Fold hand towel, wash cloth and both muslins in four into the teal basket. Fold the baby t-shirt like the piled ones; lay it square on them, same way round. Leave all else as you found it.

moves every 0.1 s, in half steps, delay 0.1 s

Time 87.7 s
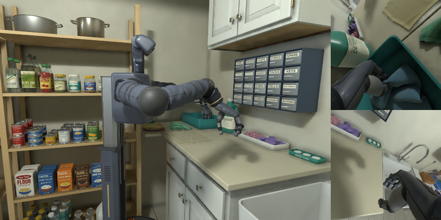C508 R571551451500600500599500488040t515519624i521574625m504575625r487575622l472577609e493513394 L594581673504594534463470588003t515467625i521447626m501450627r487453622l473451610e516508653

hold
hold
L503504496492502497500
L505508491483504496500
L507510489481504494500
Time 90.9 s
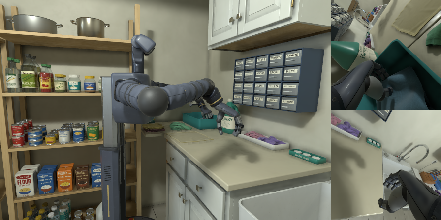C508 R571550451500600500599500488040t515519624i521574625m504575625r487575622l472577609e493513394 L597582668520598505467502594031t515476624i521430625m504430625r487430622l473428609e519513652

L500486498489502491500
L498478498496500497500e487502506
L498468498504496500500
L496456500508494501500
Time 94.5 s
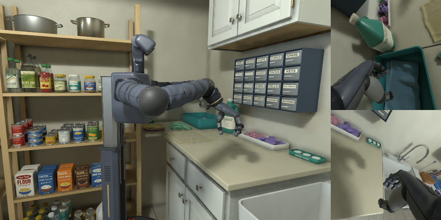C508 R571551451500600500599500488040t515519624i521574625m504575625r487575622l472577609e493513394 L592551682490595531423473557051t515486624i521420625m504420625r487420622l473418609e507506657

L502502532493470493500
L502502532493470493500
L502502530495470493500
L502504530495470493500
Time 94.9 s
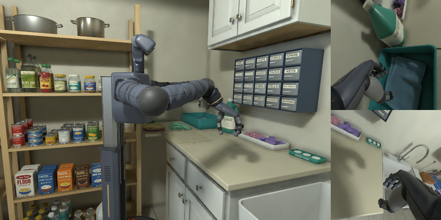C508 R571551451500600500599500488040t515519624i521574625m504575625r487575622l472577609e493513394 L592552688489597524411480540051t515486624i521420625m504420625r487420622l473418609e506506657

L499504528493470493500
L499504528493470493500
L499504528493468493500
L498504529493468493500
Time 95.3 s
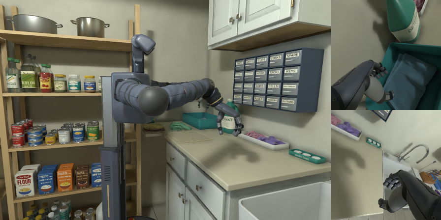C508 R571551451500600500599500488040t515519624i521574625m504575625r487575622l472577609e493513394 L592553694490598517403486519051t515486624i521420625m504420625r487420622l473418609e505507658

L497504527493468491500
L497506525493468491500
L495506525493468493500
L495506525493466493500
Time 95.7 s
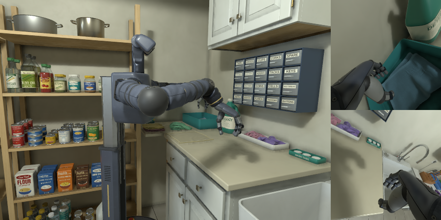C508 R571551451500600500599500488040t515519624i521574625m504575625r487575622l472577609e493513394 L592554700493599509400493496051t515486624i521420625m504420625r487420622l473418609e503507658

L495506523493466493500
L495506521495468491500
L495506521495468491500
L494506517495466495500
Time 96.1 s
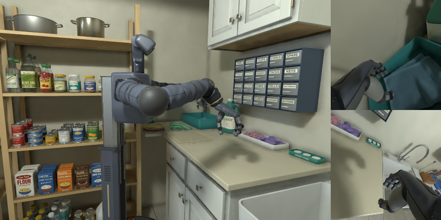C508 R571551451500600500599500488040t515519624i521574625m504575625r487575622l472577609e493513394 L591555705497600502404498471051t515486624i521420625m504420625r487420622l473418609e500508659

L494508515498466498500
L494508515500466500500
L492508513500466500500
L492508513500466500500
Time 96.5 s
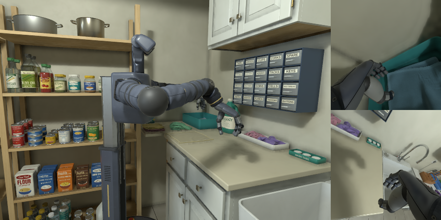C508 R571551451500600500599500488040t515519624i521574625m504575625r487575622l472577609e493513394 L590557708500600500414499448051t515486624i521420625m504420625r487420622l473418609e498508660

L491510511500466500500
L491512509500466500500
L489512509500466500500
L489514509500468500500
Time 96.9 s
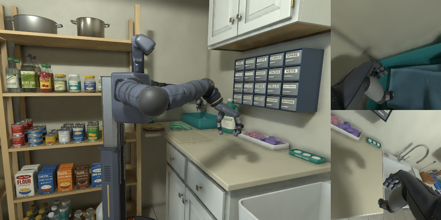C508 R571550451500600500599500488040t515519624i521574625m504575625r487575622l472577609e493513394 L588559711500600499430500428051t515486624i521420625m504420625r487420622l473418609e498508660

L489516507500468500500
L489516507500468502500
L489518507500470502500
L491518507500472500500
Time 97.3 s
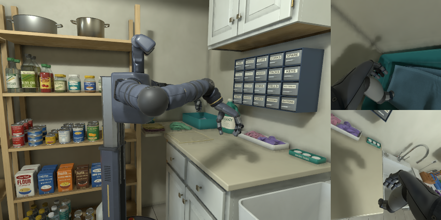C508 R571550451500600500599500488040t515519624i521574625m504575625r487575622l472577609e493513394 L586563713500600499450499413051t515486624i521420625m504420625r487420622l473418609e499508659

L489520505502472500500
L489520505500472500500
L489520505500472500500
L489522507500474500500
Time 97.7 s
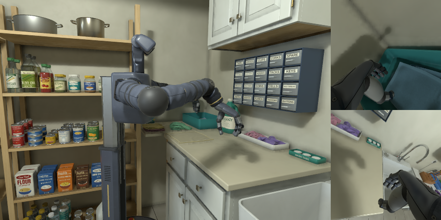C508 R571551451500600500599500488040t515519624i521574625m504575625r487575622l472577609e493513394 L583567714500600499469500405051t515486624i521420625m504420625r487420622l473418609e501509659

L489524505500476500500
L487530506500478502500
L487538506500482502500
Re502500500 L486544504500486500500e514500496
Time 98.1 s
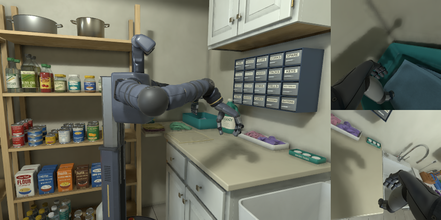C508 R571551451500600500599500488040t515519624i521574625m504575625r487575622l472577609e493513394 L581572715500600500488500401051t515486624i521420625m504420625r487420622l473418609e505510658

L486544504500488500500
L492528501500492500500
hold
hold
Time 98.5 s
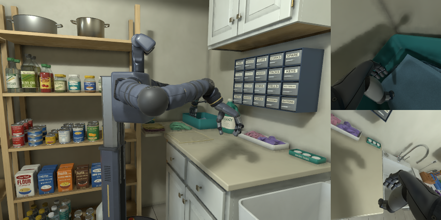C508 R571550451500600500599500488040t515519624i521574625m504575625r487575622l472577609e493513394 L578581716500600499496499400051t515486624i521420625m504420625r487420622l473418609e507510657

hold
hold
L508510503
L517522508
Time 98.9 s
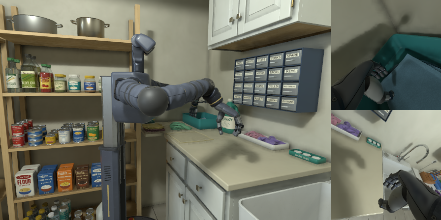C508 R571551451500600500599500488040t515519624i521574625m504575625r487575622l472577609e493513394 L578581716500600499497499400051t515486624i521420625m504420625r487420622l473418609e507510657

L523528507502502498500
L521524505
L513514504
hold
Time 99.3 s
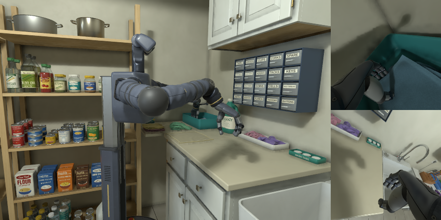C508 R571551451500600500599500488040t515519624i521574625m504575625r487575622l472577609e493513394 L583586718500600500496500400051t515486624i521420625m504420625r487420622l473418609e514513654

hold
hold
hold
L500504500
hold
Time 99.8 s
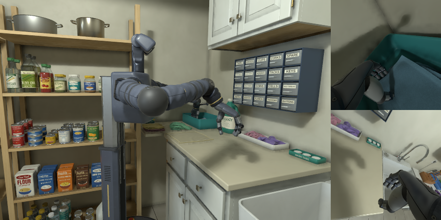C508 R571551451500600500599500488040t515519624i521574625m504575625r487575622l472577609e493513394 L583587718501600500496500400051t515487624i521420625m504420625r487420622l473418609e515514653

L500504498
L500506500
L500508500t501499500
L500506500
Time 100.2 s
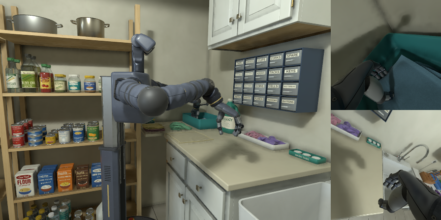C508 R571550451500600500599500488040t515519624i521574625m504575625r487575622l472577609e493513394 L583587718501600500496500400051t515486624i521420625m504420625r487420622l473418609e515514653

L500504500
L500504500
L500506500
hold
hold
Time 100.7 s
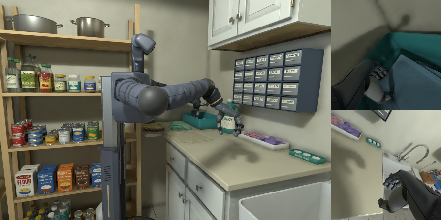C508 R571551451500600500599500488040t515519624i521574625m504575625r487575622l472577609e493513394 L583588718501600500496500400050t515486624i521420625m504420625r487420622l473418609e515514653

L502506502
Lt500500501
L500506500
hold
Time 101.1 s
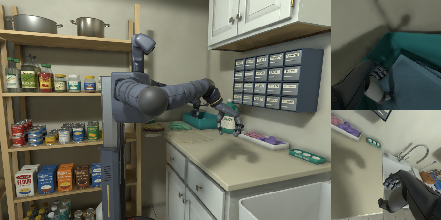C508 R571551451500600500599500488040t515519624i521574625m504575625r487575622l472577609e493513394 L583588718501600500496500400050t515486625i521420625m504420625r487420622l473418609e516515653

Lt500501500
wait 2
Lt500495500i500505501m500505500r500505500l500506500
hold
L500508502i500505500m500505500r500505500l500505500
Lt500495500i500506500m500505500r500505500l500505500
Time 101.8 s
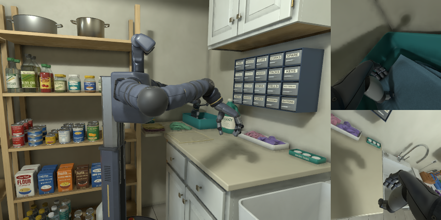C508 R571551451500600500599500488040t515519624i521574625m504575625r487575622l472577609e493513394 L583588717501600500496500400046t515485625i521423626m504424625r487424622l473422609e515514653

Li500506500m500505500r500505500l500505500
Lt500495500i500506500m500505500r500505500l500505500
Lt500494500i500507500m500505500r500505500l500505500
Lt500493500i500507500m500505500r500505500l500505500
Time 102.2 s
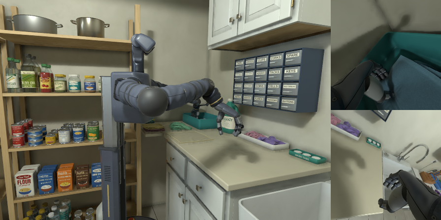C508 R571551451500600500599500488040t515519624i521574625m504575625r487575622l472577609e493513394 L583588717501600500496500400040t515484625i521429626m504429625r487429622l473428609e516515653

Lt500498500i500507500m500505500r500505500l500505500
Lt500498499i500507499m500506499r500505500l500505500
Li500507499m500506499r500505500l500505500
Li500507500m500505500r500505500l500505500
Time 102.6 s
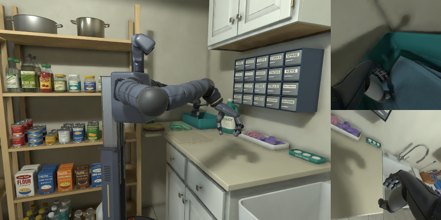C508 R571551451500600500599500488040t515519624i521574625m504575625r487575622l472577609e493513394 L583588717501600500496500400033t515484625i521437626m504436625r487436622l472434609e516515653

L500508502m500504500r500505500l500505500
Li500506499m500504500r500506500l500505500
Li500508499m500505500r500506500l500505500
Lm500505500r500506500l500505500
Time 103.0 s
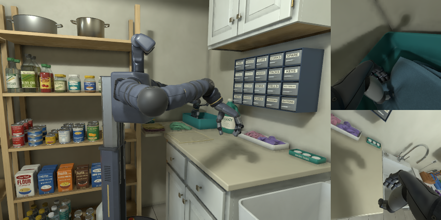C508 R571551451500600500599500488040t515519624i521574625m504575625r487575622l472577609e493513394 L583588717501600500496500400028t515485624i521443626m504441625r487442622l472441609e516515653

Li499506499m500505500r500506500l500505500
Li499507498m500505500r500506500l500505500
L500510502m500505500r500506499l500505500
Lm500506500
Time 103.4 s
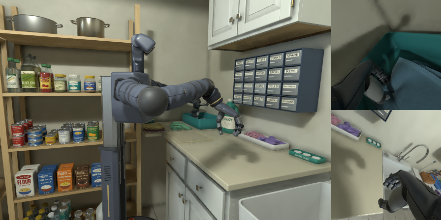C508 R571551451500600500599500488040t515519624i521574625m504575625r487575622l472577609e493513394 L583588718501600500496500400022t515485624i521448626m504447626r487449622l472447609e516515653

L500508500t500492500i500502500m500501500
Lt501480498i499507498m500503498
Lt502467493i499514494m501507496
Lt503459488i498520491m501511495
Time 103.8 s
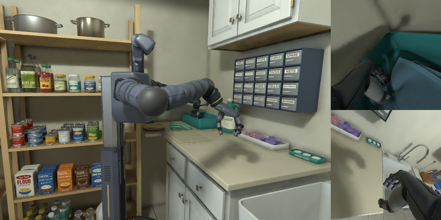C508 R571551451500600500599500488040t515519624i521574625m504575625r487575622l472577609e493513394 L583588717501600500496500400019t515484625i521449626m504449626r487453621l472450609e516515653

Lt503462487m501511495
Lt503462487i495518491m501512495
Lt504462487
Lt504461487
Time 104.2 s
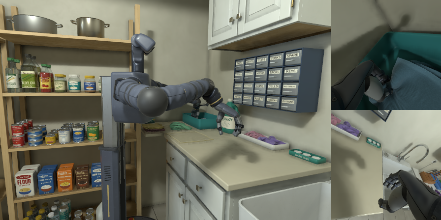C508 R571551451500600500599500488040t515519624i521574625m504575625r487575622l472577609e493513394 L583588717501600500496500400011t515478624i521452625m503452626r487453621l472451609e516515653

Lt504461486i497519491
hold
Lt503461486
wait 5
L503500506502500502500
L505488505504502501500
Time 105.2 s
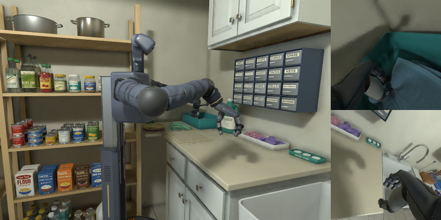C508 R571551451500600500599500488040t515519624i521574625m504575625r487575622l472577609e493513394 L583588717501600500496500400010t515477625i522452625m505452626r487453621l472451609e516515653

L507480505506502499500
L504472503506502499500
L504466500506504499500
L504464500506504499500
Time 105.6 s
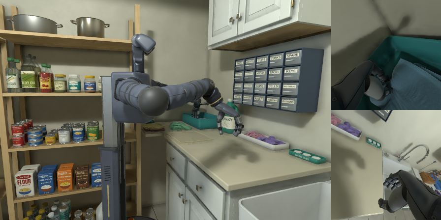C508 R571551451500600500599500488040t515519624i521574625m504575625r487575622l472577609e493513394 L584585718500600503494503400009t516476625i522451625m505451627r487453621l472451609e514513654

L504466501506504499500
L506468501
L506468501504502500500
L506468501506504501500
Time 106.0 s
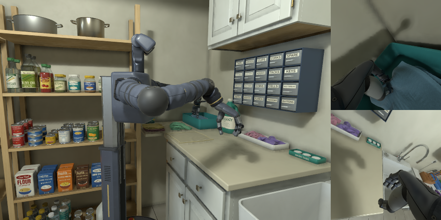C508 R571550451500600500599500488040t515519624i521574625m504575625r487575622l472577609e493513394 L585577718501600506492506401009t516475625i522451625m505451627r487453621l472451609e512511655

L504472500506504501500
L502476500504502500500
L500486500
hold
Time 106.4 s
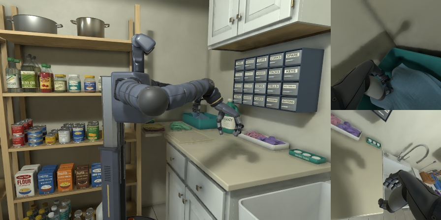C508 R571551451500600500599500488040t515519624i521574625m504575625r487575622l472577609e493513394 L586571718500599510489510401009t516475625i522450625m505451627r487453621l472451609e510510656

hold
hold
hold
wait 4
L508488499500502500500
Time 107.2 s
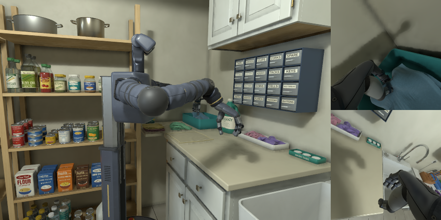C508 R571551451500600500599500488040t515519624i521574625m504575625r487575622l472577609e493513394 L586571718501599510490510401009t516475625i522450625m505451627r487453621l472451609e510510656

L514476498500504500500
L516472496
L516474496502504500500
L516472498
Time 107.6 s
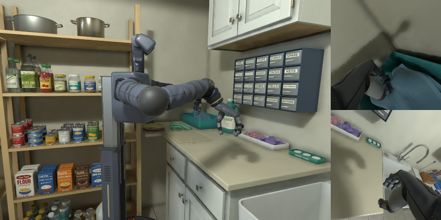C508 R571551451500600500599500488040t515519624i521574625m504575625r487575622l472577609e493513394 L589566718501599510488510401009t516475625i522450625m505451627r487453621l472451609e512509655

L514474498500504498500
L508484499
L502494500
hold
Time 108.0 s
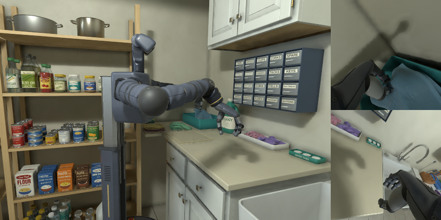C508 R571551451500600500599500488040t515519624i521574625m504575625r487575622l472577609e493513394 L591562718502599510485510402009t516475625i522450625m505451627r487453621l472451609e513509655

hold
hold
L498508502
L497516506500498500500
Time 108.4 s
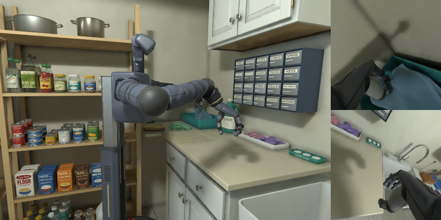C508 R571551451500600500599500488040t515519624i521574625m504575625r487575622l472577609e493513394 L591562718502599510485510402009t516475625i522450626m505451627r487453621l472451609e513509654

L497522508498498500500
L497524508498498500500
L497524508498498500500
L495524509498498500500
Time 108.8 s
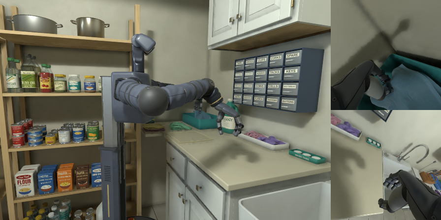C508 R571551451500600500599500488040t515519624i521574625m504575625r487575622l472577609e493513394 L591567719501600509487509401009t516475625i522450625m505451627r487453621l472451609e515510654

L495522509498496500500
L495524507498496500500
L492524503496498500500
L488524501496498500500
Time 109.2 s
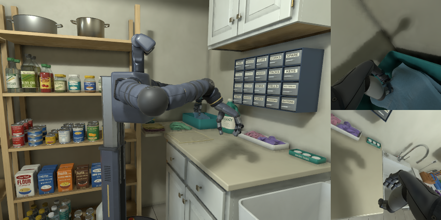C508 R571551451500600500599500488040t515519624i521574625m504575625r487575622l472577609e493513394 L590573721501600507489507401009t516475625i522450625m505451627r487453621l472451609e517512652

L484520498496496500500
L477520495496496500500
L473518495496496500500
L473518495494498501500
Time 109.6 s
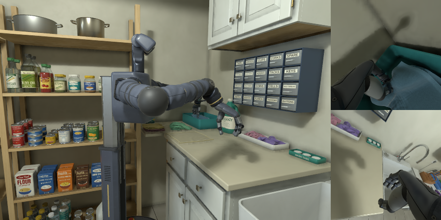C508 R571551451500600500599500488040t515519624i521574625m504575625r487575622l472577609e493513394 L586577720500600504492504400009t516475625i522450625m505451627r487453621l472451609e515513653

L475520495494498501500
L479520497496496500500
L484520498496496500500
L490520499
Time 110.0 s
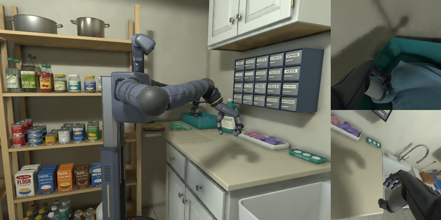C508 R571551451500600500599500488040t515519624i521574625m504575625r487575622l472577609e493513394 L581582720500600501494501400009t516475625i522451625m505451627r487453621l472451609e511512655

L492520501498498500500
L494518501500496500500
L498512500
hold
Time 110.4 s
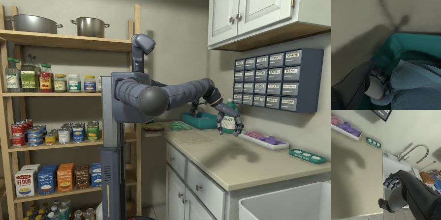C508 R571551451500600500599500488040t515519624i521574625m504575625r487575622l472577609e493513394 L580585720500600500496500400009t516475625i522451625m505451627r487453621l472451609e511513655

hold
L500500500
hold
hold
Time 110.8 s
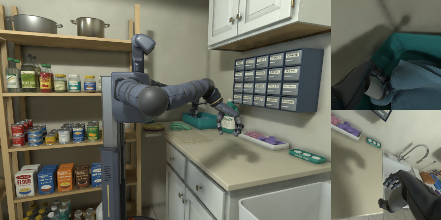C508 R571551451500600500599500488040t515519624i521574625m504575625r487575622l472577609e493513394 L580585720500600500496500400009t516475625i522451625m505451627r487453621l472451609e511513655

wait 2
L500504500t502467489i498514494m499507495r500496501l499497501
L498504500t501484496i499497499m498490500r500489501l498489501
L498504500t500500499i500482500m499480499r499480501l500477501
Lt500505500i501480500m500481499r500479500l501481500
Lt500508500i501483498m501484498
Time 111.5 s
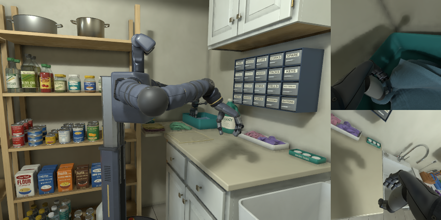C508 R571551451500600500599500488040t515519624i521574625m504575625r487575622l472577609e493513394 L579585719500600500496500400016t515472624i521441626m503440627r487442622l470439611e511513655

Lt499508500i500489498m500493499r501493499l501494499
Li500497499m500498499
Lt499506500i500501500m500501500
Lt499504501i500499501
